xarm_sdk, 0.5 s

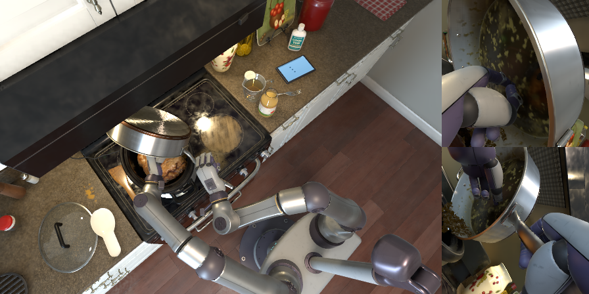R 571 78 247, 62 -63 -48, 66 8 75, 28, tips 5 -4 136, 23 42 90, 5 39 89, -12 37 85. L 703 130 277, 9 -98 -18, -96 -3 -28, 0, tips 36 -86 104, 29 -123 133, 6 -27 83, -11 -24 77. Camera 303 252 1173, 27 -24 -93, -69 -73 -1
right.set_servo_cartesian([571.0, 77.8, 246.6, 122.5, 27.6, 61.1])
right.set_gripper_position(229)
right.move_thumb(4.8, -4.3, 135.6)
right.move_index(22.9, 42.0, 89.8)
right.move_middle(5.5, 39.3, 88.5)
right.move_ring(-11.6, 37.2, 84.8)
left.set_servo_cartesian([703.1, 130.2, 277.2, -122.5, -70.5, -144.1])
left.set_gripper_position(0)
left.move_thumb(35.6, -86.1, 103.5)
left.move_index(29.3, -123.1, 133.2)
left.move_middle(5.5, -27.4, 83.3)
left.move_ring(-10.6, -24.4, 76.7)

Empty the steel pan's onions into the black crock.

right.set_servo_cartesian([569.9, 82.2, 238.3, 117.9, 31.6, 58.8])
right.set_gripper_position(223)
right.move_thumb(3.8, -3.3, 135.5)
right.move_index(22.8, 41.5, 88.4)
right.move_middle(5.5, 39.0, 89.1)
right.move_ring(-11.5, 36.9, 85.3)
left.set_servo_cartesian([698.8, 138.3, 272.8, -123.0, -70.2, -144.5])
left.move_thumb(35.5, -86.1, 103.5)
left.move_index(29.3, -125.0, 132.2)
left.move_middle(5.5, -27.6, 83.9)
left.move_ring(-10.5, -24.4, 76.5)
